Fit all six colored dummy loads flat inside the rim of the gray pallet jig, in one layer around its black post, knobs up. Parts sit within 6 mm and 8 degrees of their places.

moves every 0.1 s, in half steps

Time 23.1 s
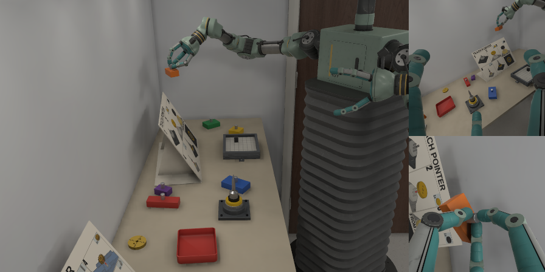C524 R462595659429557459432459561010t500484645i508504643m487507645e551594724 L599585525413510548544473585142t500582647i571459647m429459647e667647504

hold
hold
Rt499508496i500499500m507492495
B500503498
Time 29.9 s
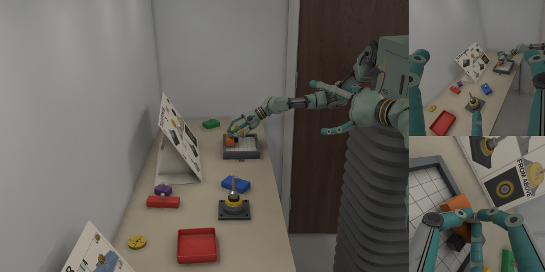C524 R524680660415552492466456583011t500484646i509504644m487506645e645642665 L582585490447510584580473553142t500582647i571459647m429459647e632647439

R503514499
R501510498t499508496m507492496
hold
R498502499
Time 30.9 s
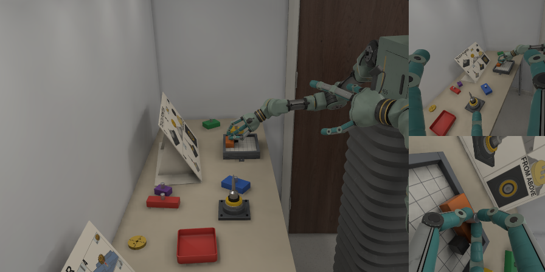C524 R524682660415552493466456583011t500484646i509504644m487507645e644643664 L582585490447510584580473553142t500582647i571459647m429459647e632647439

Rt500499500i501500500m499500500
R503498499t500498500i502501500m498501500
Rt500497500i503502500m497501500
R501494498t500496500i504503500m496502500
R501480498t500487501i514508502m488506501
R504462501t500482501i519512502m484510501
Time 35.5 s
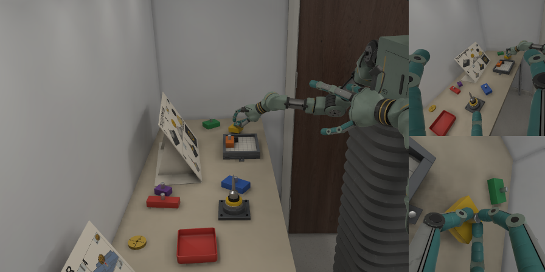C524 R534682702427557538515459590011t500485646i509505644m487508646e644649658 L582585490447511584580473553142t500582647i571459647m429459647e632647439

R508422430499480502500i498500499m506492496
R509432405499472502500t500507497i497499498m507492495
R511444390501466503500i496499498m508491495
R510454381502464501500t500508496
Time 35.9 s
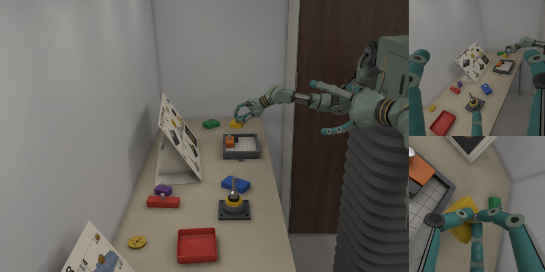C524 R535671686422556526501459591011t500485646i508505643m487508646e649648661 L582585490447510584580473553142t500582647i571459647m429459647e632647439

R511466378500462500500m509491494e525488518
R509474377500462500500i498499499e519488518
R510490381499464502500
R511506390499470502500
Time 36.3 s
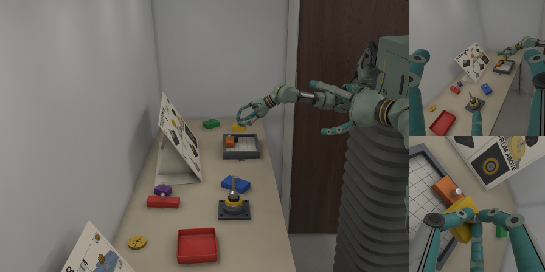C524 R536668665418556509481458589010t500485646i508505643m487508646e653647663 L582585490447510584580473553142t500582647i571459647m429459647e632647438

R508524419499478502500
R506534451
R504528478500494500500
R503516493
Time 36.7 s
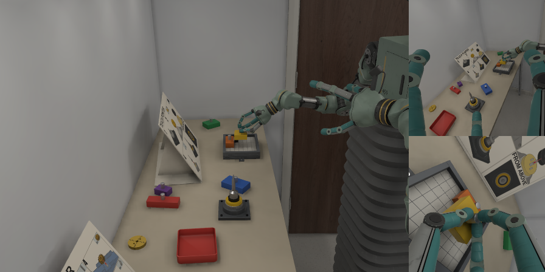C524 R536673657417556503475458587010t500485646i508505643m487508646e655649660 L582585490447510584580473553142t500582647i571459647m429459647e632647438

hold
Ri499499500
hold
hold
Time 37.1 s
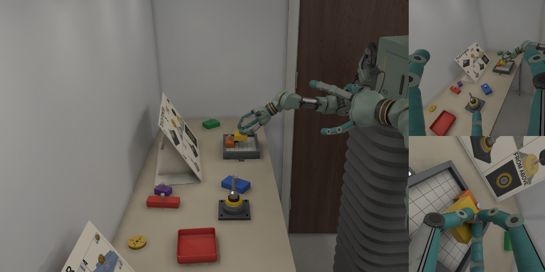C524 R536673657417556503475458587010t500485646i508505644m487508646e655649660 L582585490447510584580473553142t500582647i571459647m429459647e632647438

R502500501499494502500
R501504503499490502500
R503508503499490502500
R503510503
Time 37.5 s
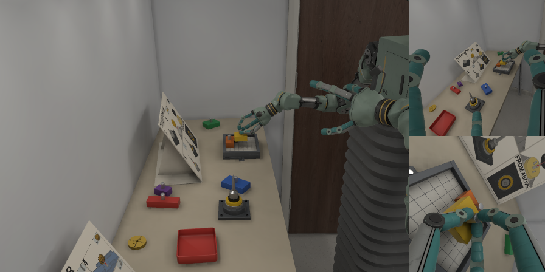C524 R536674657417555499471458586010t500485646i508505644m487508646e656648662 L582585490447510584580473553142t500582647i571459647m429459647e632647438

R504512501
R503514499
R501518496
R501522498
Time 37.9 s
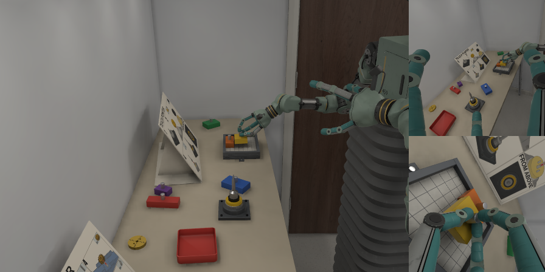C524 R536678657417555498471458586010t500485646i508505644m487508646e656648662 L582585490447510584580473553142t500582647i571459647m429459647e632647438

R503524499t499509496i500499500m509490494
R502520501
R502514501
R499508502
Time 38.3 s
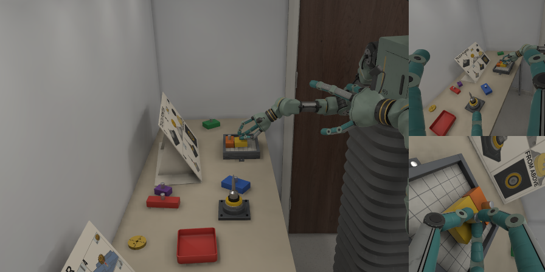C524 R536682657417555498471458586010t500485646i509505644m487508646e656649661 L582585490447510584580473553142t500582647i571459647m429459647e632647438

R497504501
hold
R500500500
hold
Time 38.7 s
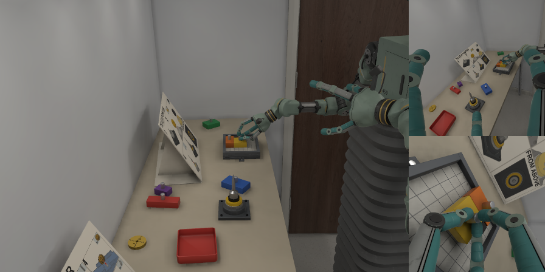C524 R536682657417555498471458586010t500485646i509505644m487508646e656649660 L582585490447510584580473553142t500582647i571459647m429459647e632647438

hold
hold
Ri500501500
R500498500
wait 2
R500500500t499506497m506493496
Rt500502499m502497499
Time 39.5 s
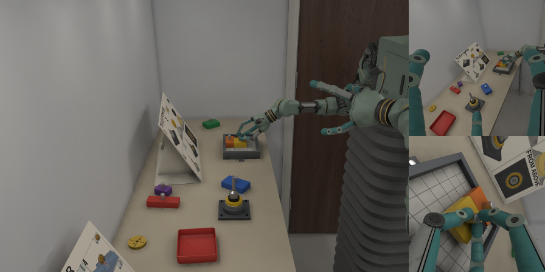C524 R536682657417555498471458586011t500485646i509506644m487508646e655649660 L582585490447510584580473553142t500582647i571459647m429459647e632647438

Rt500499500i501500500m499500500
Rt500498500i502501500m498501500
Rt500497500i503502500m497502500
R503494499t500496500i504503500m496502500
R503478499t500487500i514508502m488506500
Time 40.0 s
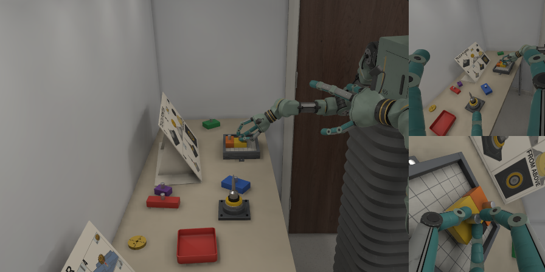C524 R535683657417555498471458586018t500482646i512507644m484510646e655649660 L582585490447510584580473553142t500582647i571459647m429459647e632647438

R504458495t500481500i520511502m484509500
R506440468t500485500i517509502
R508432435501498498500i511506501m491505501
R511442399500494496500
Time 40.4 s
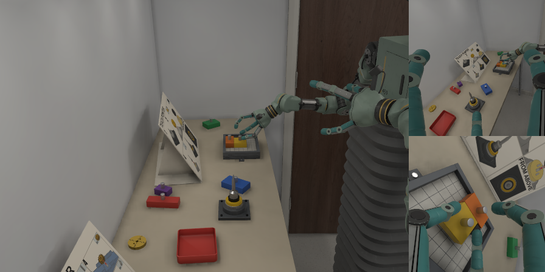C524 R536675653417555498470458586054t500464646i530517646m470518646e655649660 L582585490447510584580473554142t500582647i571459647m429459647e632647438

R514460377500492494500t500499500
R514478364501490492500
R514488359501490492500
R514496359501490492500
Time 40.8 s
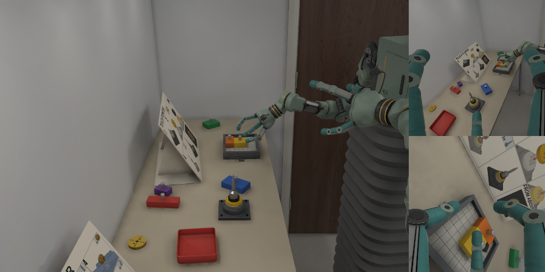C524 R538670631420559494464459584057t500463646i531518646m468518647e651655652 L582585490447510584580473553142t500582647i571459647m429459647e632647438

R512500359501490492500
R509504360501490492500
R508508359499490491500
R505512360501490492500
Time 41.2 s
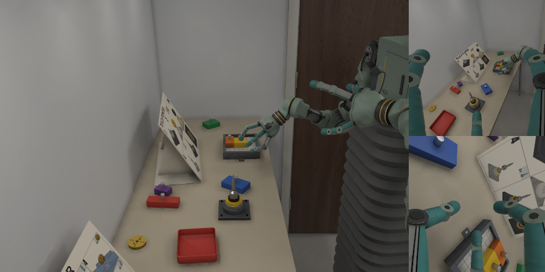C524 R540671607423563490458461582057t500463646i531518646m468519647e644662638 L582585490447510584580473553142t500582647i571459647m429459647e632647438

R501516361501490492500e456526403
R493522364501490492500
R487528375501492492500
R476530403500494494500
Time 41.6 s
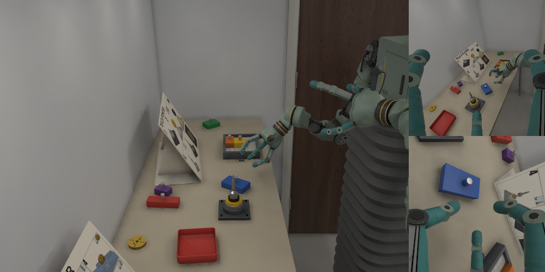C524 R538675583427567486451463579057t500463646i531518646m468519647e637667621 L582585489447510584580473554142t500582647i571459647m429459647e632647438

R472530433
R479520466501496498500
hold
hold
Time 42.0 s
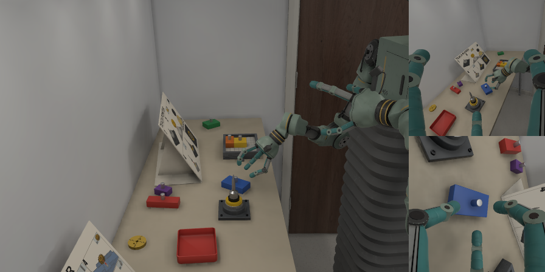C524 R534679574428568486449463578057t500463646i531518646m468518647e633667614 L582585489447510584580473553142t500582647i571459647m429459647e632647438

R501498503
R501498503
hold
R484508498t500508500i494496500m508496500
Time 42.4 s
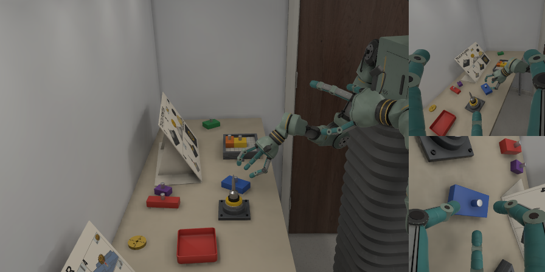C524 R534680574429568485449463577057t500463646i531518646m468518647e633667615 L582585489447510584580473553142t500582647i571459647m429459647e632647438

R452522492t500511500i490494500m511494500
R436534488497500501500t500511500m511494499e452482492
R443536491t500512500i490494500m511493499
R465532495t500511500i490494500m511494500
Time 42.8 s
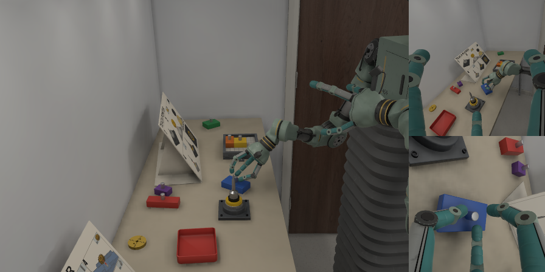C524 R525685572428568485449464578030t500478646i521512646m481511646e627665613 L582585489447510584580473553142t500582647i571459647m429459647e632647438

R485522501t500510500i490494500m509495500
R497512501t500503499i496497498m504498498
Rt500505497i493496496m507495496
R504502501t500507496i491495495m509493494
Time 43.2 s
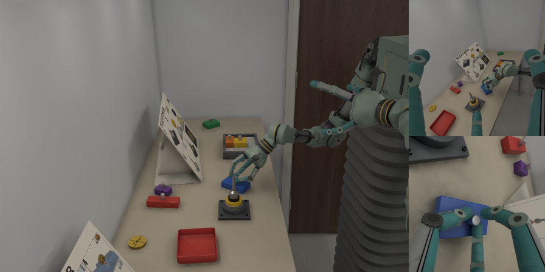C524 R523688572428568484449464578014t500484645i512507644m487509645e626664613 L582585489447510584580473553142t500582647i571459647m429459647e632647439

hold
Ri495497498m507493496
Ri497498498
Rt500505498i499499499m505494497
Rt500504499i501500500m503495498
Ri499500500m503494498
hold
Ri497499499m504493497
Rt500505498i497498498m505492497
Rt500506497i496497497m506492496
hold
R501496503
R501482503m506491496
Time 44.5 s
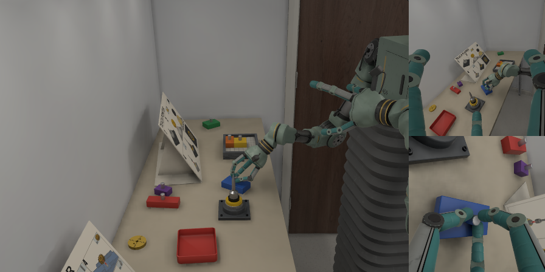C524 R523688572428568484449464578011t500485645i509505643m487509645e627664613 L582585489447510584580473553142t500582647i571459647m429459647e632647439

R502470505
R503476525499490502500t500505498i498499499m504493497
R509492549500476504500i499499500
R512496584500466504500m506493497
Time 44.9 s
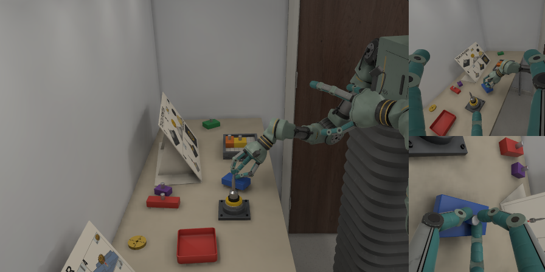C524 R524685575429568481445463575012t500484646i508505642m487508646e626663618 L582585489447510584580473553142t500582647i571459647m429459647e632647439

R517488605499460502500t500507497i498498499m507493496
R518470619499460502500
R517458622497464501500t500509496i497498498m507492495
R517450622499468502500
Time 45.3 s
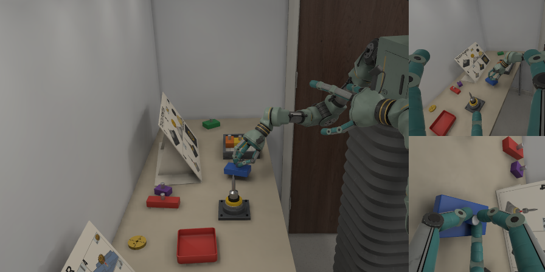C524 R527682596435567464429463559011t500484646i508504643m487508646e628654644 L582585490447510584580473553142t500582647i571459647m429459647e632647439

R515448622500472500500
R514448619500474500500
R509448620500476500500
R509456621500480500500
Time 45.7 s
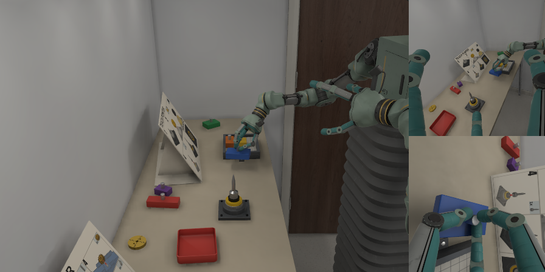C524 R529675614441567455421463549011t500484646i508504642m487508646e631639664 L582585490447510584580473553142t500582647i571459647m429459647e632647439

R505468624500482500500
R504482622498482499500
R503494613498484499500
R503506587500486500500
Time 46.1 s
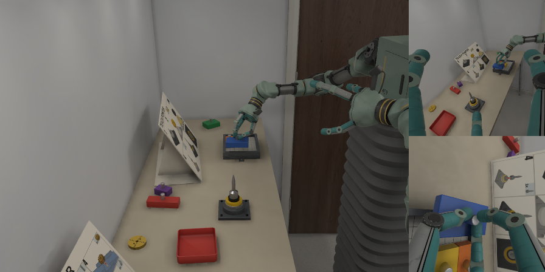C524 R530671637447567448416463540011t500484646i508504642m487508646e632629672 L582585490447510584580473553142t500582647i571459647m429459647e632647439

R503514557500490500500
R502512529
hold
Ri498499499m507491495
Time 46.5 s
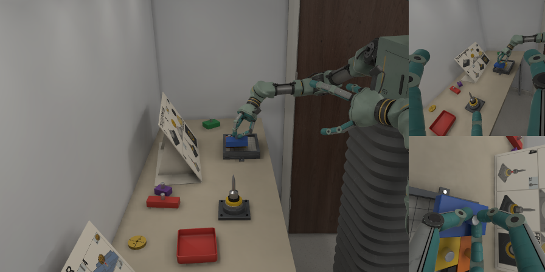C524 R530674642448567446415463537011t500484646i508504642m487508646e631629671 L582585490447511584580473553142t500582647i571459647m429459647e632647439

hold
hold
hold
R503500497503496503500
R503502497507492505500
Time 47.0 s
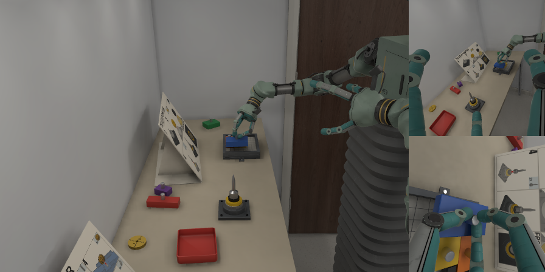C524 R530674642448567447415463536011t500484646i508504642m486507646e631629671 L582585490447510584580473553142t500582647i571459647m429459647e632647439

R503506497507492505500
R503506497t499509496i499499500
R503510497
R503512499
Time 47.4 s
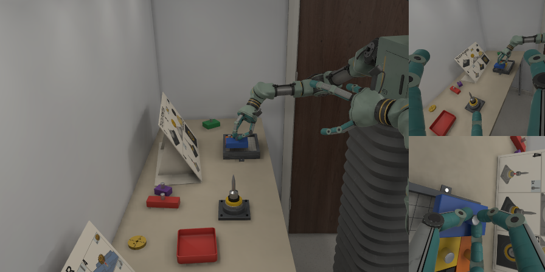C524 R530675642449567447414460532011t500484646i508504643m486507646e631630671 L582585490447511584580473553142t500582647i571459647m429459647e632647439

R504510501
R503508503
R504504501
R502506501
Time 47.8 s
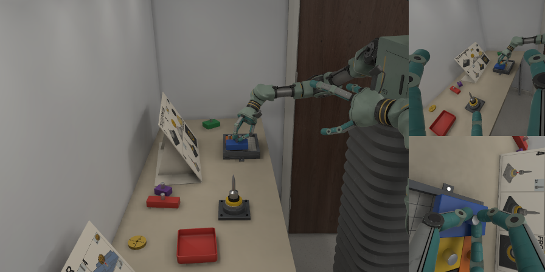C524 R530678642449567447414460532011t500484646i508504643m486507646e631631670 L582585490447511584580473554142t500582647i571459647m429459647e632647439

R503508499
R503514499
R503514499
R503512499
